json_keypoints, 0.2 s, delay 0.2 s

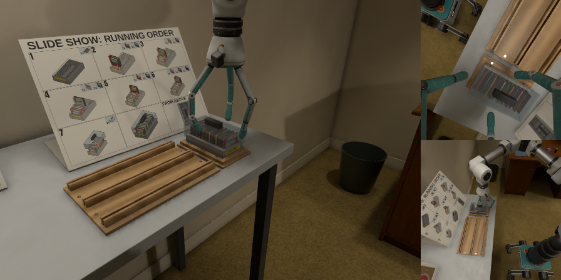R 544 -219 76, 3 0 -100, 100 -5 3, 101, tips 0 -56 199, 50 29 199, -50 29 199. Base. Camera 153 262 350, 60 -67 -45, -75 -67 0
{"arm": {"points": [541.3, -219.8, 196.2, 483.9, -216.3, 74.7, 605.1, -222.7, 77.8], "thumb": [0.0, -56.3, 199.3], "index": [49.7, 28.6, 199.1], "middle": [-49.8, 28.8, 199.3]}, "base": [0.0, 0.0, 0.000]}

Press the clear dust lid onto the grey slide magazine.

{"arm": {"points": [543.7, -219.2, 273.5, 485.2, -184.2, 157.8, 605.9, -190.1, 158.1], "thumb": [0.0, -55.8, 199.0], "index": [50.0, 28.6, 198.9], "middle": [-49.6, 28.7, 199.4]}}
